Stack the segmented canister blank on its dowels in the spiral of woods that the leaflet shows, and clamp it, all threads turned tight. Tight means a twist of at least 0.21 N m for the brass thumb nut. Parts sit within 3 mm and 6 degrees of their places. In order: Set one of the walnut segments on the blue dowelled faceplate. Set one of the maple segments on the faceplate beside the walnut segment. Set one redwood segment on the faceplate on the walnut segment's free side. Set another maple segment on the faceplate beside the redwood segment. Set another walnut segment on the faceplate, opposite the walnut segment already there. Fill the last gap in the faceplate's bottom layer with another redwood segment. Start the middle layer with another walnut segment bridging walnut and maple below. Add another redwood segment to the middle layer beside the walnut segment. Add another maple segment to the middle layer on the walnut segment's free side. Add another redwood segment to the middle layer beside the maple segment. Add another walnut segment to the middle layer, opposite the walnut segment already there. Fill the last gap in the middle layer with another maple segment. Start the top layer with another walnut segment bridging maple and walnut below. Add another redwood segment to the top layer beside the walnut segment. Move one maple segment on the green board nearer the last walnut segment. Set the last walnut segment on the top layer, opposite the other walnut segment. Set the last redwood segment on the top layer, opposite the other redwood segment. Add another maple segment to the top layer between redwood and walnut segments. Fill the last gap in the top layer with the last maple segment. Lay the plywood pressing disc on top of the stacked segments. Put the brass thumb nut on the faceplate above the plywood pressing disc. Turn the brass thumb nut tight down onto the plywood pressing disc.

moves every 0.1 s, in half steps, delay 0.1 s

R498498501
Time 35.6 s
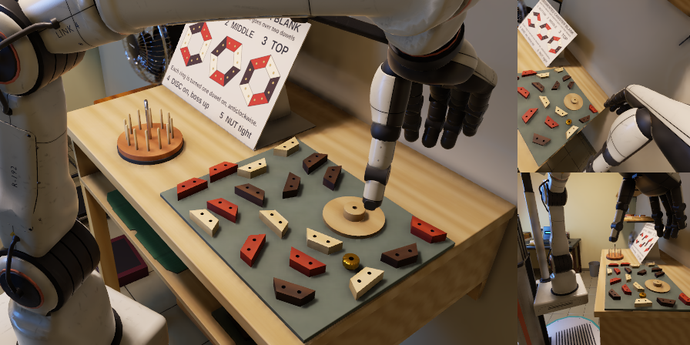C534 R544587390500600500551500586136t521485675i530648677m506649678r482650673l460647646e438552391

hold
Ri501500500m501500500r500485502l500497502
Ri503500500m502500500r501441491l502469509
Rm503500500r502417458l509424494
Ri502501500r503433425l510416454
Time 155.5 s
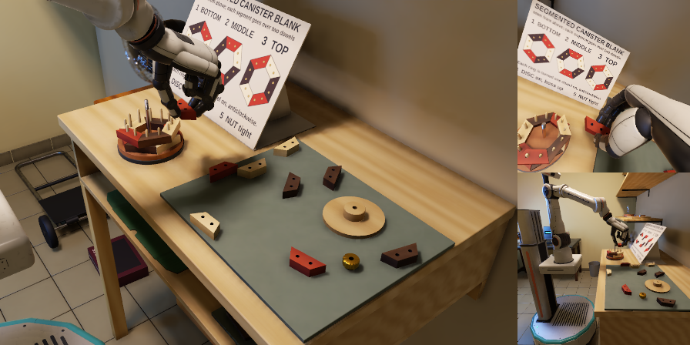C534 R462623494492599512583500556021t521546676i534588678m509588677r485561579l469560573e345535440

R453496599504464502500
R455504595504466502500
R462524578504472502500
R470548557503480503500
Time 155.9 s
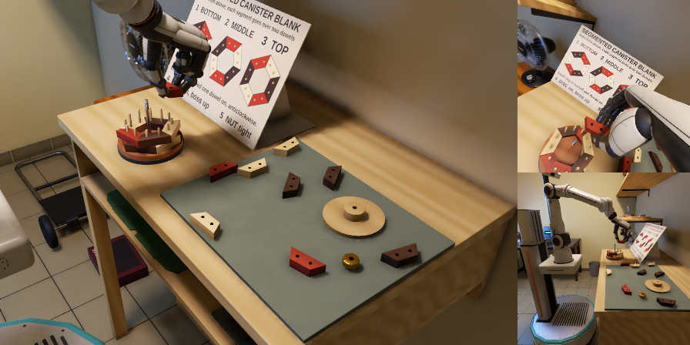C534 R453623512489599510568500573021t521546676i534588678m509588677r485561579l469560573e348535440

R484556530501488502500
R495550510503496500500
R499530498
hold
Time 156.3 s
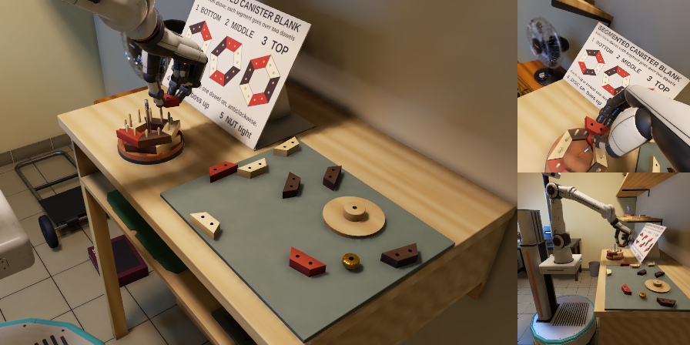C534 R450634518487599509562501578021t521546676i534588678m509588677r485561579l469560573e354535443

hold
hold
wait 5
R500502497
R500506497
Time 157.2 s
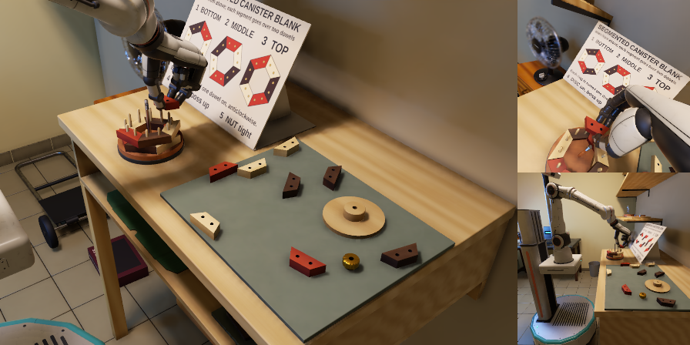C534 R450634518487599510562500578021t521546676i534588678m509588677r485561579l469560573e354535443

R499508498502500499500
R498508501
R499508498502502499500
R499508498
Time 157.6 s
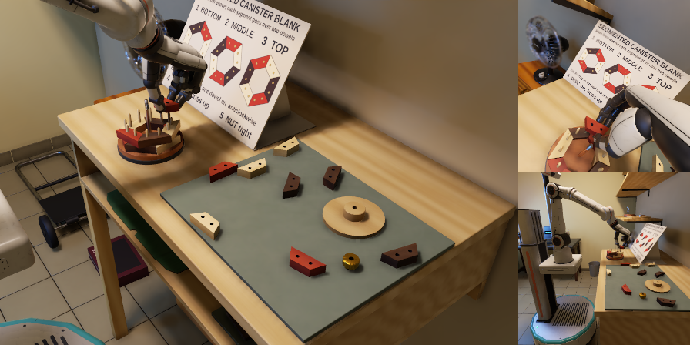C534 R450636518488599511562499578021t521546676i534588678m509588677r485561579l469560573e354535443

R499510498
R500510500
R500510500
R498510501
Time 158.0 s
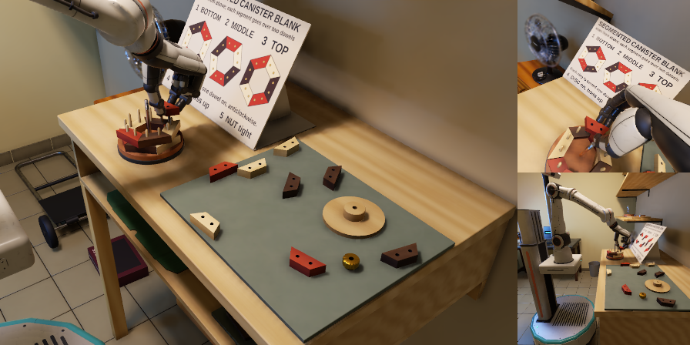C534 R450639518488599511563498578021t521546676i534588678m509588677r485561579l469560573e355535443

R498510501
R500510500
R500510500
R499510498
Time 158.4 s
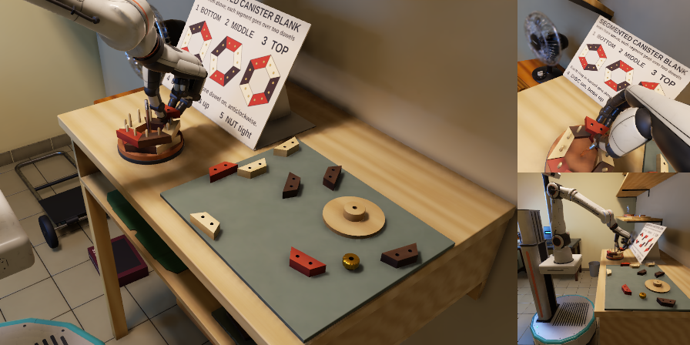C534 R450641518488599511563499578021t521546676i534588677m509588677r485561579l469560573e356535444

R499508498
R502510499
R502510499
R500510497
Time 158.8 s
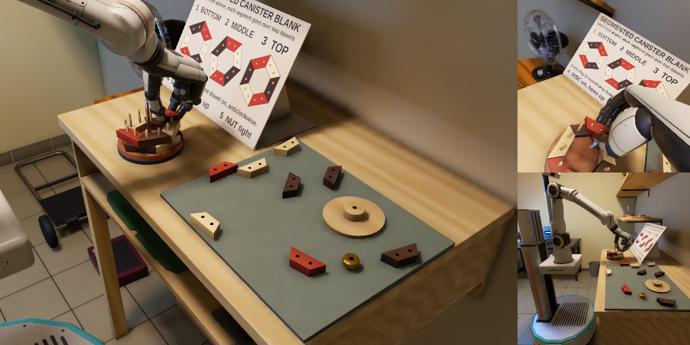C534 R451644518488599511563499578021t521546676i534588677m509588677r485561579l469560573e357535444

R500508497
R502510499
R502508499
hold
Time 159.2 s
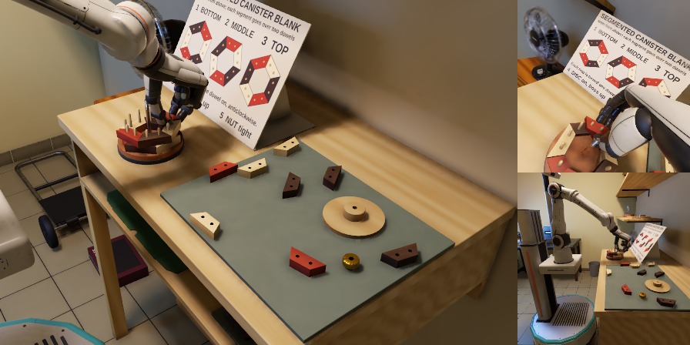C534 R451645518488599511563499578021t521546676i534588677m509588677r485561579l469560573e358535445

hold
Rt501510497i499496499m499495498
R499498498t500503499i500498499m500498499
R499496498t500499500i500501500m500501500
